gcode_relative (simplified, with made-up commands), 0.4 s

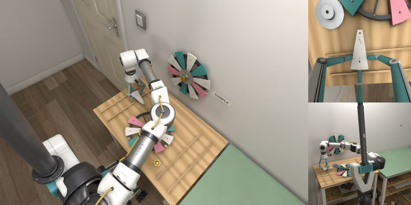R 580 213 43, 3 -3 -100, -79 62 -4, 45, tips 0 -29 199, 25 15 199, -25 14 199. Camera 223 -313 867, 40 39 -83, 71 -71 1

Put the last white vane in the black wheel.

G91 G1 X-39.8 Y-86.9 Z-0.6 A0.0 B0.3 C-8.0 S30.7
